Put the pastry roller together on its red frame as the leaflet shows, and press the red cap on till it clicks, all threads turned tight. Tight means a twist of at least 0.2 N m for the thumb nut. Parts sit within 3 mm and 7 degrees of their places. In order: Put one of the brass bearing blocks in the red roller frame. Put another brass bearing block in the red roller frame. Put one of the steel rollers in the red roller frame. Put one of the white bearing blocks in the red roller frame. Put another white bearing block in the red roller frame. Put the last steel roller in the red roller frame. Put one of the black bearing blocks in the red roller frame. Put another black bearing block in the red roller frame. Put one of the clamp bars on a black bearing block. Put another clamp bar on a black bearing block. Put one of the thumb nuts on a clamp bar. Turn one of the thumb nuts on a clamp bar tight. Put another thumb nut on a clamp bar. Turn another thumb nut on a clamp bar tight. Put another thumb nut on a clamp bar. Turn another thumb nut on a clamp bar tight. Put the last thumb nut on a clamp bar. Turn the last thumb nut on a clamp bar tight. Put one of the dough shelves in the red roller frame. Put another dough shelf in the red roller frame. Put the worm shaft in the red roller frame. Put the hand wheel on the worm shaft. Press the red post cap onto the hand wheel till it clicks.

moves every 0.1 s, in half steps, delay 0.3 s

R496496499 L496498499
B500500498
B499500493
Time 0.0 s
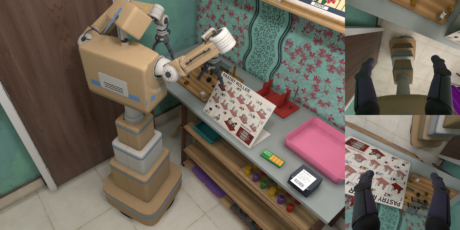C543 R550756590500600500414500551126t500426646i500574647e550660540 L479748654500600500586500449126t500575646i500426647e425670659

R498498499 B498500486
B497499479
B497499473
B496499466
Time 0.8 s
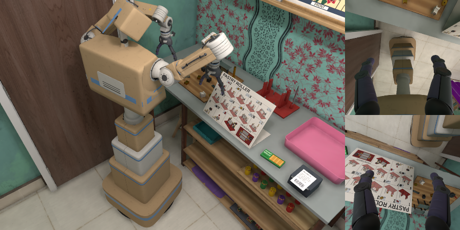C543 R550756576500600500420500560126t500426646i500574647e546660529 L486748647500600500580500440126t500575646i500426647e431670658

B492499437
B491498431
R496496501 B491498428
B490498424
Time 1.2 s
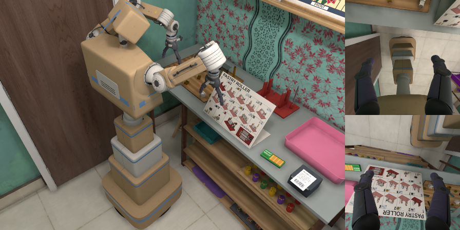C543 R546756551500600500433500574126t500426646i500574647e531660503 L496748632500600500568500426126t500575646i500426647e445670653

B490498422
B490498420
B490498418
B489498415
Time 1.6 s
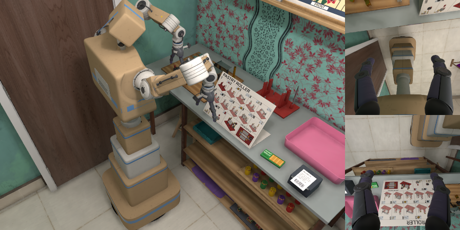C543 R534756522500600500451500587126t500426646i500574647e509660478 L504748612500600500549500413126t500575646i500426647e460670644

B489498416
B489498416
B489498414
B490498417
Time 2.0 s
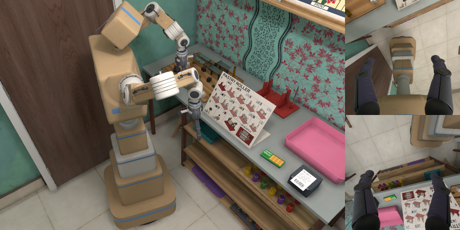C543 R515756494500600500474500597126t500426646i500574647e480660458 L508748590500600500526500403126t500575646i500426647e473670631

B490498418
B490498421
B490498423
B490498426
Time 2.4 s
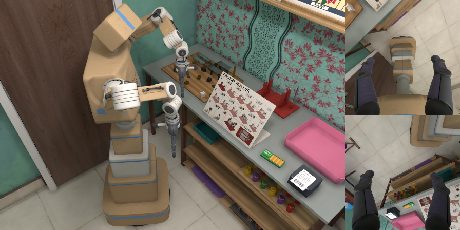C543 R489756472500600500499500600126t500426646i500574647e446660446 L506748566500600500501500400126t500575646i500426647e483670615

B491498430
B492498436
B492498439
B493499446
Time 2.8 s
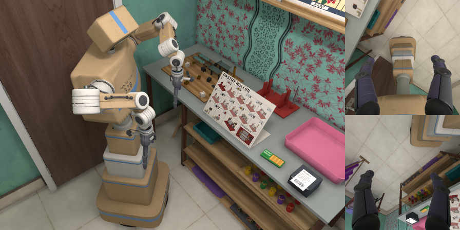C543 R465756459500600500519500598126t500426646i500574647e421660443 L500748548500600500481500402126t500575646i500426647e486670603

B494499451
B494499457
B495499463
B496499470
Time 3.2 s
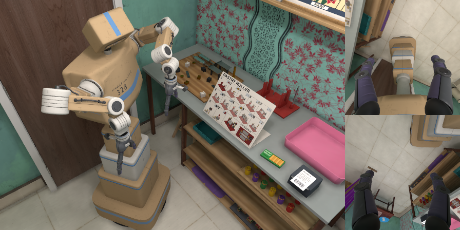C543 R440756452500600500538500593126t500426646i500574647e391660444 L492748532500600500463500407126t500575646i500426647e489670587

B497499477
B498500483
B499500490
hold
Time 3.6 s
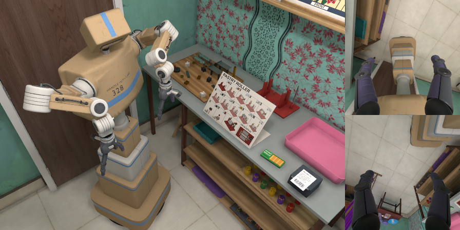C543 R427756450500600500546500589126t500426646i500574647e377660447 L486748525500600500454500411126t500575646i500426647e488670580

hold
hold
E511500
E533500
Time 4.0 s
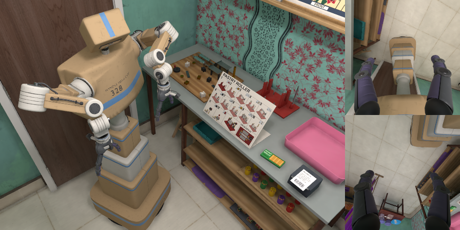C543 R425756450500600500548500588126t500426646i500574647e375660448 L485748524500600500453500412126t500575646i500426647e488670578

E564500
E596500
E623500
E643500
E655501
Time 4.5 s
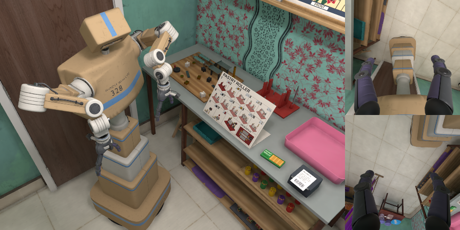C543 R425756450500600500548500588126t500426646i500574647e375660448 L485748524500600500453500412126t500575646i500426647e488670578

E658501
E650500
E631500
E606500
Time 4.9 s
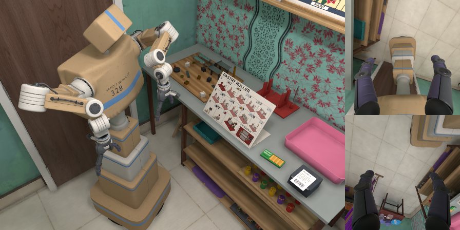C543 R425756450500600500548500588126t500426646i500574647e375660448 L485748524500600500453500412126t500575646i500426647e488670578

E574500
hold
hold
hold
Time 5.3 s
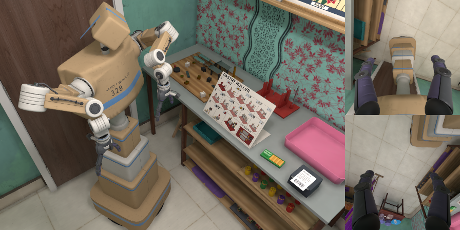C543 R425756450500600500548500588126t500426646i500574647e375660448 L485748524500600500453500412126t500575646i500426647e488670578

hold
hold
hold
hold
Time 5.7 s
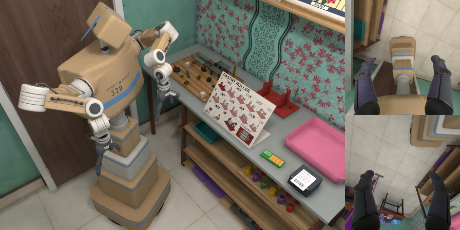C543 R425756450500600500548500588126t500426646i500574647e375660448 L485748524500600500453500412126t500575646i500426647e488670578

hold
L498498503499498502500
L495500504498492508500
L493500505496486516500
L492500507494478522500
L492500507493472528500
L493498508494466536500
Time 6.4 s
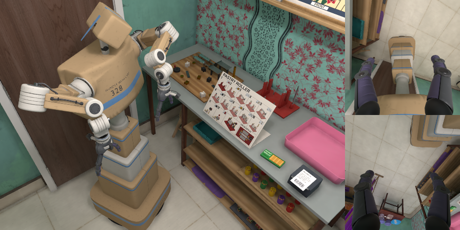C543 R425756450500600500548500588126t500426646i500574647e375660448 L485748524496600499456498410126t500575646i500426647e491672580

L497496510494458543500
L503494511496450548500
L513494514498444554500
L525494521500438557500
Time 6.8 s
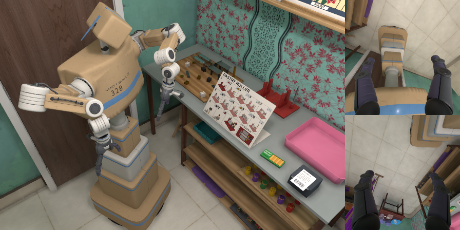C543 R425756450500600500548500588126t500426646i500574647e375660448 L483748524478597493475487404126t500575646i500426647e499676585

L538494530504436562500
L554498539508432564500
L569504552512426569500
L580512570516424569500
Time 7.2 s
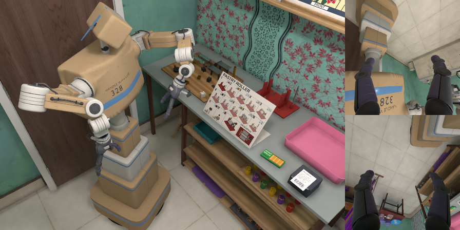C543 R425756450500600500548500588126t500426646i500574647e375660448 L486747527446580473528487405126t500575646i500426647e516694603

L589520587520422571500
L596530607524420571500
L597538630527420570500
L591540649529422567500
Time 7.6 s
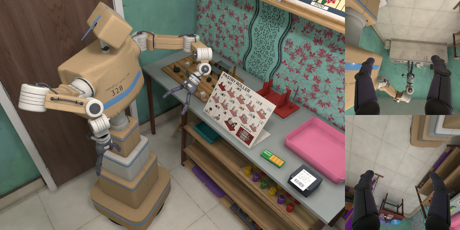C543 R425756450500600500548500588126t500426646i500574647e374660448 L499747536435557449569516430126t500575646i500426647e521710622

L581538662531424563500
L566532672533428560500
L553522679535430556500
L540510678538432551500
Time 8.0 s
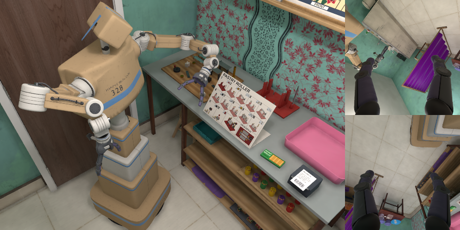C543 R425755450500600500548500588126t500426646i500574647e374661448 L524756567453538420571569491126t500575646i500426647e510725662

L528496671541436546500
L515488662543440542500
L506490661547442538500e443412541
L496498658551448531500e453406522
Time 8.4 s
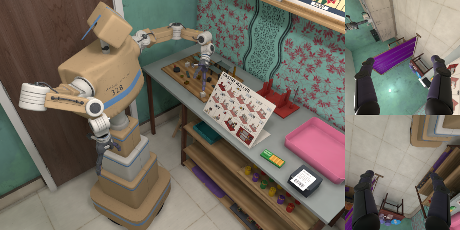C543 R425755451500600500548500588126t500426646i500574647e375660448 L536760605481548414530586541126t500575646i500426647e493714684

L487502658558454528500e466400504
L483494653559458522500e474402490
L481482641558462519500e485406478
L482470623553466516500e493416468
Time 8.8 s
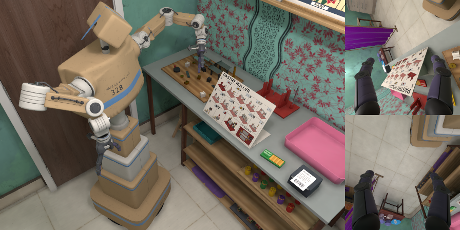C543 R425755451500600500548500588126t500426646i500574647e375660448 L538760637497570429489571570126t500575646i500426647e484699690

L486462607550470512500e498424462
L488458587545476509500e504436461
L490456570538480505500e505446462
L493460553532484504500e506458464
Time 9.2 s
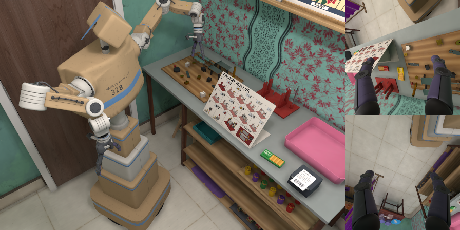C543 R425755451500600500548500588126t500426646i500574647e375660448 L536757668502593463457535584126t500575646i500426647e480679686

L495466538526488503500e508468470
L497474526518492501500
L496482516511496501500
hold
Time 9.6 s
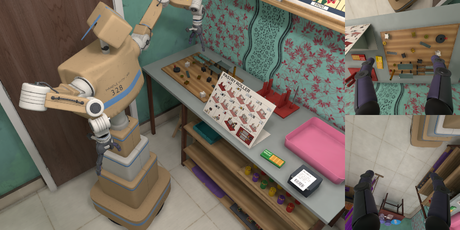C543 R425755450500600500548500588126t500426646i500574647e375660448 L535748685500600493442506581126t500575646i500426647e480665676

L496496503
hold
hold
hold
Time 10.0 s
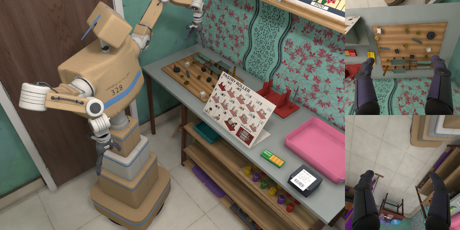C543 R425755450500600500548500588126t500426646i500574647e375660448 L534746689500600500440500580126t500575646i500426647e481664675

hold
L497496498
L495494497
L495494497
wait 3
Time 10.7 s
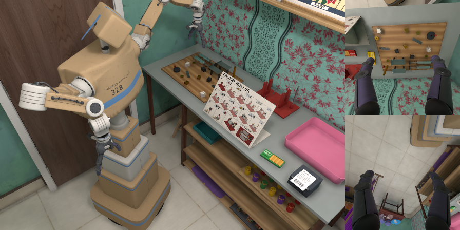C543 R425755451500600500548500588126t500426646i500574647e375660448 L534745689500600500440500580126t500575646i500426647e481663675

R498504499 L496502500
R498516499e503516502 L496514500e501522503
R496532500e503532504 L497530498e502544505
R496544500e502542501 L498544499e502556508
R497550501e505544498 L497550501e504558509
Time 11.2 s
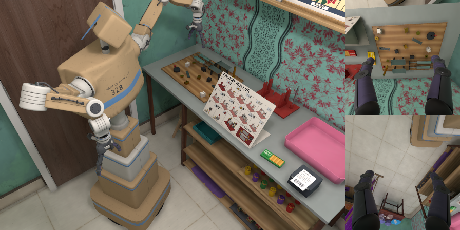C543 R425756450500600500548500588126t500426646i500574647e375661448 L534746689500600500440500580126t500575646i500426647e481664675

R498548499e505544498 L498546499e503554506
R497544498e504542500 L497542498e503552504
R497540498e502542501 L496538500e503550504
R497538501e502540501 L496536500e503548504
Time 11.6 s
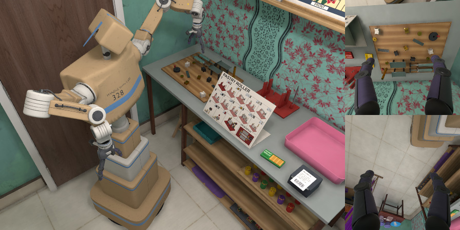C543 R425767451500600500548500588126t500426646i500574647e376669448 L534756689500600499440500580126t500575646i500426647e481674677

R497534501e499538502 L498532499e504546500
R498516499e496526507 L498516499e504532497
R497504498e498510503
hold
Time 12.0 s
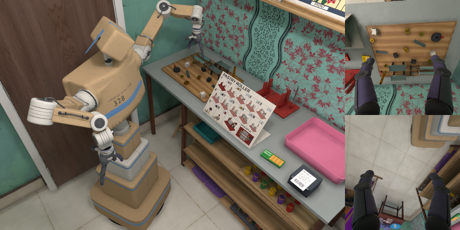C543 R425776451500600500548500588126t500426646i500574647e376680448 L534766689500600499440500580126t500575646i500426647e481688678

hold
hold
L496500500t500499500i500501500
L489516499501498498500t500488500i500512500
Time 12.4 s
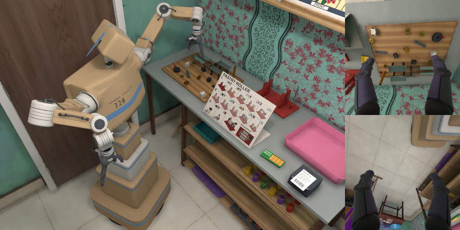C543 R425777450500600500548500588126t500426646i500574647e375681449 L534767689500600499440500580126t500575646i500426647e481689678

L483538497501494498500e487510515
L472568496500490500500t500490500i500511500e482516520
L463590496500488500500t500493500i500511500e480534532
L459604491500486500500t500494500i500511500e480550539
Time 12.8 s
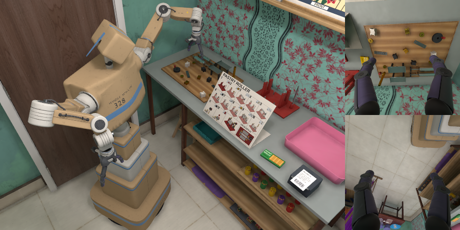C543 R425777450500600500548500588126t500426646i500574647e375681449 L533771688500600500438500579112t500565646i500436647e479691680

L459608491501484498500t500495500i500511500
L463600493501486498500t500494500i500511500
L467590493500488500500t500493500i500511500
L473570494500492500500t500492500i500511500
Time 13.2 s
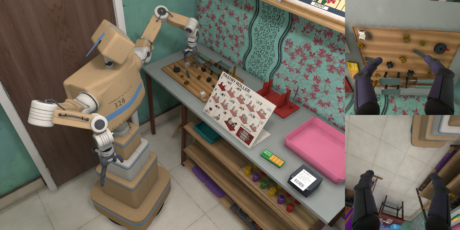C543 R425777451500600500548500588126t500426646i500574647e375681449 L525793687500600500431500572092t500557646i500448647e475700688

L481552496501494498500t500492500i500512500
L487536499t500492500i500512500
L492526498t500492500i500512500
L496518500t500492500i500505500
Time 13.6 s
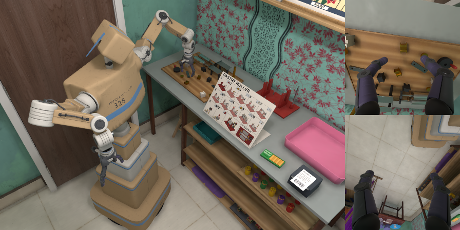C543 R425777450500600500548500588126t500426646i500574647e375681449 L520810686500600500426500567069t500547647i500461647e476707690

L497514501t500489500i500506500
L498508499t500488500
L498504499t500497499i500507498
Lt500486496i500523492
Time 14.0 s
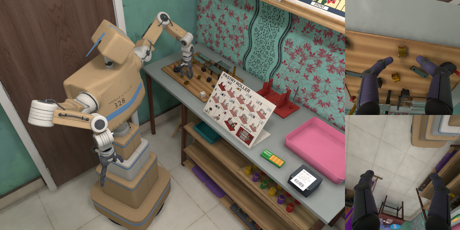C543 R425777450500600500548500588126t500426646i500574647e375681449 L519815686500600500425500567051t500538647i500471647e476709691

Lt500494498i500507498
Lt500484496i500516494
Lt500503502i500487504
L497500501
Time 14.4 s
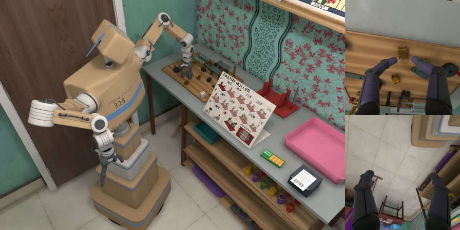C543 R425777450500600500548500588126t500426646i500574647e375681449 L519816686500600500426500567023t500525644i500485643e477710691

L497514501
L498530499
L498540499
L497540501500500500500
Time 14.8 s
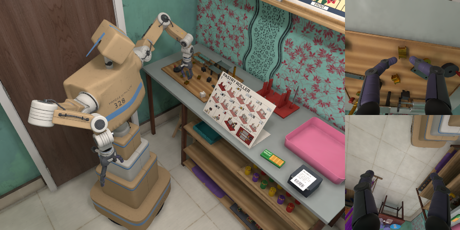C543 R425777450500600500548500588126t500426646i500574647e375681449 L519818686500600500426500567032t500525646i500476646e478711691

L497530501
L498520499
L498512499
L497508498
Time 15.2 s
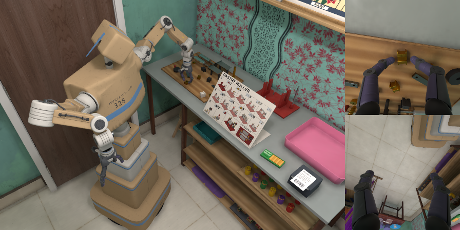C543 R425777450500600500548500588126t500426646i500574647e375681449 L519826686500600500426500567035t500526646i500475647e480717691

hold
hold
L497480501
L498462499
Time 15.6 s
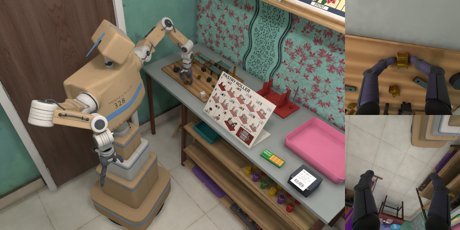C543 R425777450500600500548500588126t500426646i500574647e375681449 L519828686500600500426500567035t500526646i500475646e481718691

L498454499
L498454499
L498462499
L498472499
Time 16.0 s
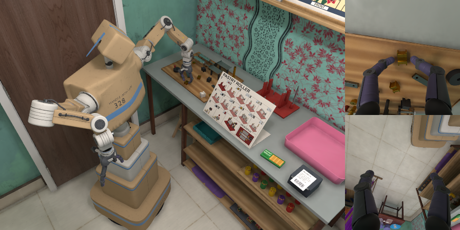C543 R425777451500600500548500588126t500426646i500574647e375681449 L519824686500600500426500567035t500526646i500474647e480716691

L497480501
L496486500
hold
L498496499
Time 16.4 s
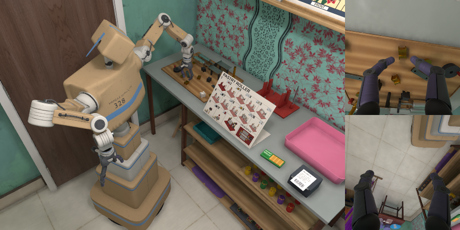C543 R425777450500600500548500588126t500426646i500574647e375681449 L519817686500600500426500567035t500526646i500474647e477711691

hold
hold
L498484499
L498472499500498500500
L498476499
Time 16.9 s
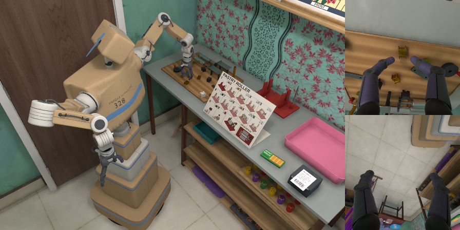C543 R425777450500600500548500588126t500426646i500574647e375681449 L519816686500600500426500567035t500526646i500474647e477710691

hold
L498504499
L497512501
L497512501
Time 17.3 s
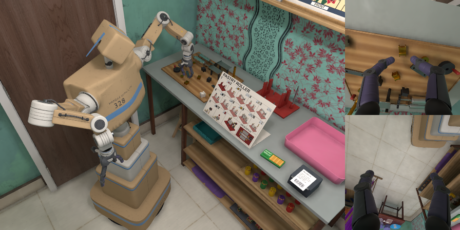C543 R425777450500600500548500588126t500426646i500574647e375681449 L519812686500600500425500566035t500526646i500474647e476708691

L498508499
L498506499
L496504500
hold
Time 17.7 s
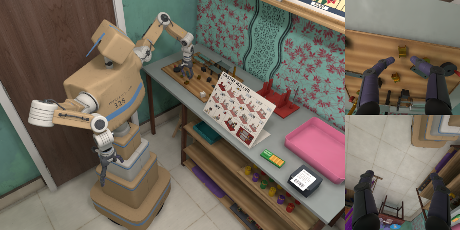C543 R425777450500600500548500588126t500426646i500574647e375681449 L520815686500600500425500566035t500526646i500474647e477710691

L498498499
hold
hold
L497514498
L497532498
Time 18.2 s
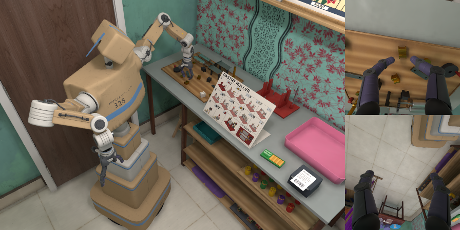C543 R425777450500600500548500588126t500426646i500574647e375681449 L520816686500600500425500566035t500526646i500474647e477711691

L498542499
L497540501
L497530501
L498520499
